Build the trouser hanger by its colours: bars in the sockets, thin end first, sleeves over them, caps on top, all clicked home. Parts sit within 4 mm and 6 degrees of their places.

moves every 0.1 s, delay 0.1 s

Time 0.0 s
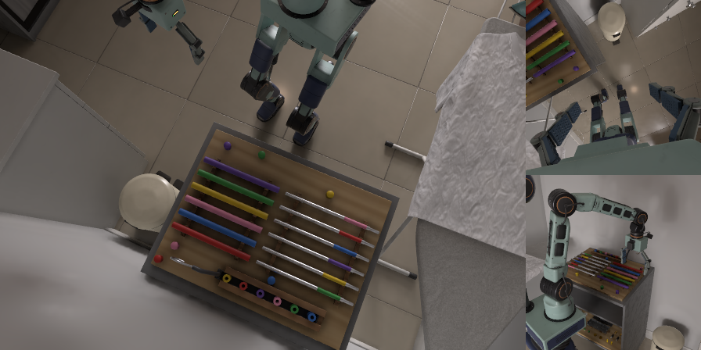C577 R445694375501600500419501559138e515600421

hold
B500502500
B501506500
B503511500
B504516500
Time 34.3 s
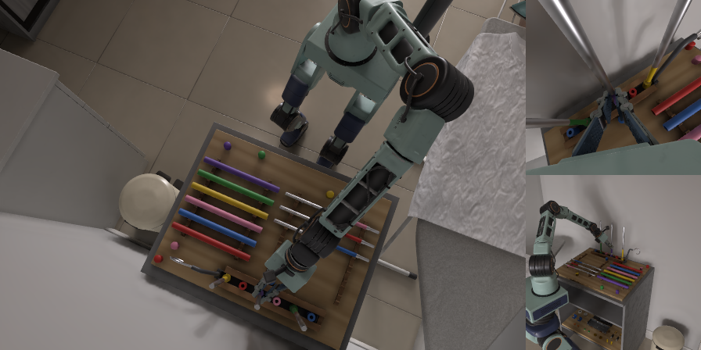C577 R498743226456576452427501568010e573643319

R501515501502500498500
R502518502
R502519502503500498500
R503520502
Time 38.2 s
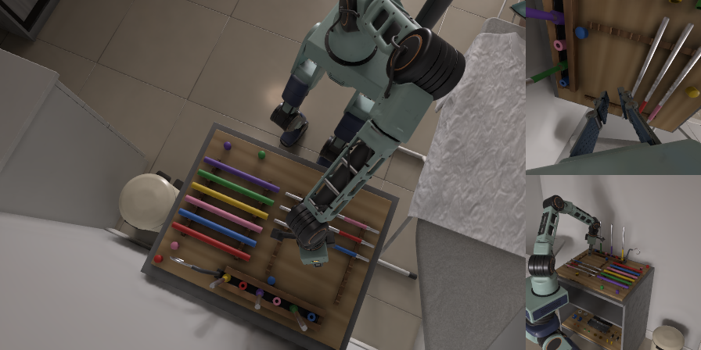C577 R537747251525594478497523597023e563633325

R527511512506517472500
R521512509506517473500
R514511505505515476500
R507508503503510483500
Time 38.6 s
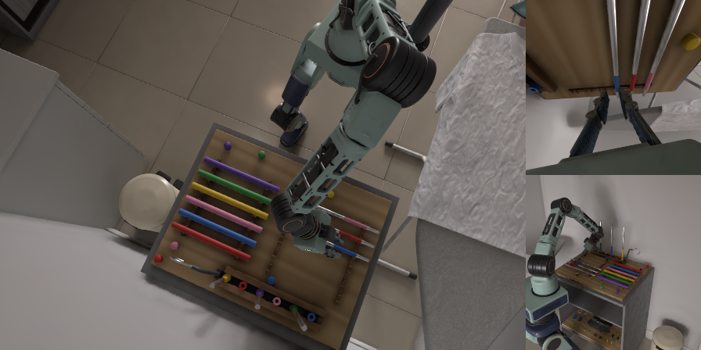C577 R549751256555580475529509595023e552637323

R503505501502506490500e491511494
Re498505497
hold
hold
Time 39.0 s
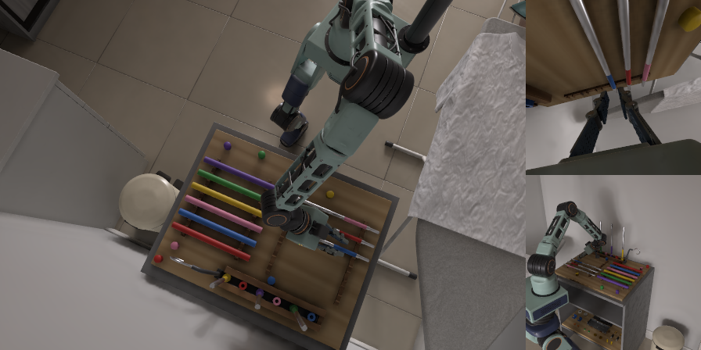C577 R551753257565570472540500592023e547641320

hold
hold
R500510500
R501519500
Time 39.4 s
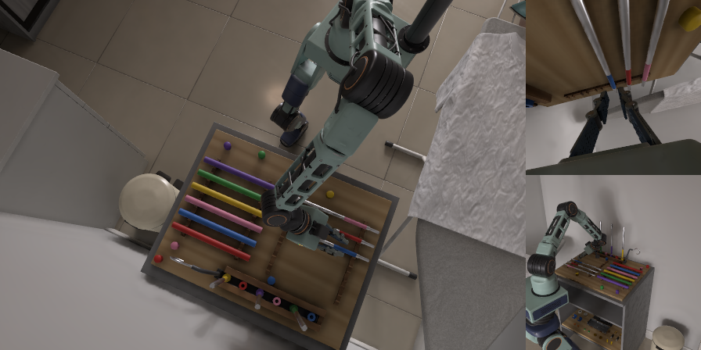C577 R551753257565570472540500592023e547641320

R501522500
R500519500
R500514500
R500510500
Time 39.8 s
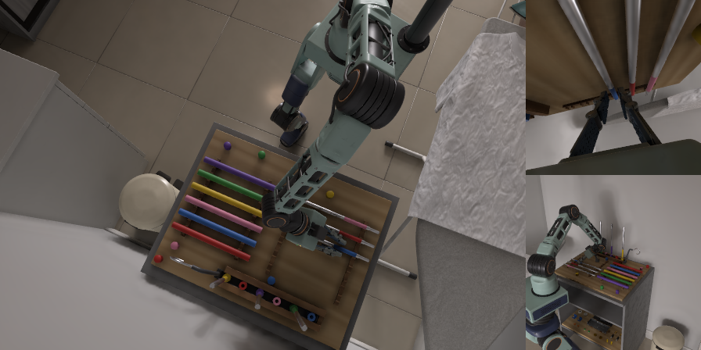C577 R551762257565570472539500592023e545646318

R500505500
R500503500
hold
hold
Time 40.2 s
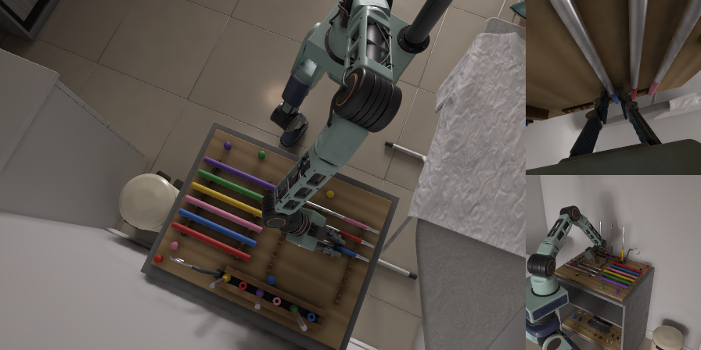C577 R551764257565570472540500592023e544648317

R500500500500500500477
hold
hold
hold
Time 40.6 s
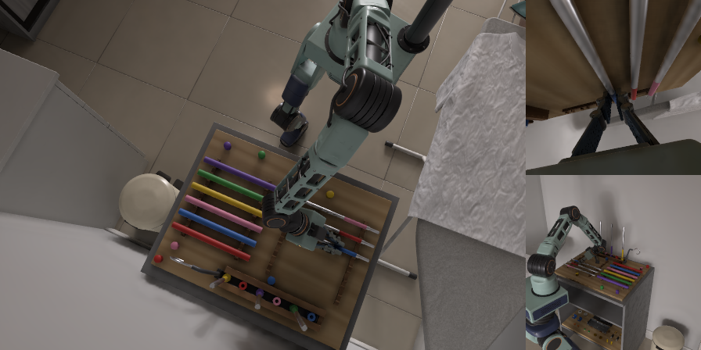C577 R551764256565570472540500592011e544648317

hold
hold
hold
hold
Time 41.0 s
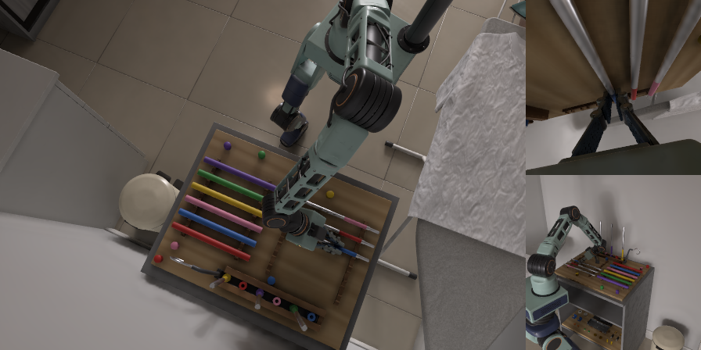C577 R551764256565570472540500592010e544648317

R500493501
R500485500499498502500
R499477499497495509500e518479509
R498474497494491515500e527472513
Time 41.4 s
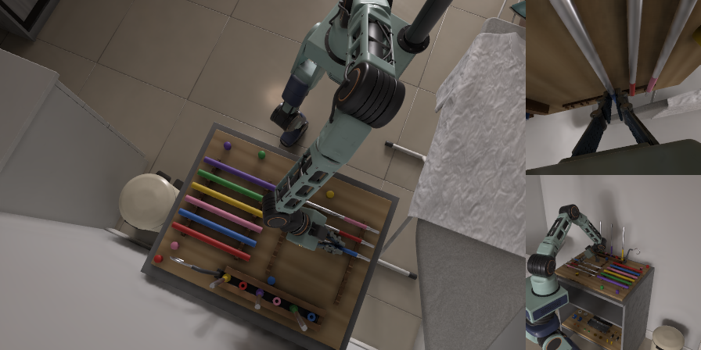C577 R551760257564572472538503593010e545646318

R497475493492488521500
R495477489490486525500
R494479486490485527500
R493480482490484528500
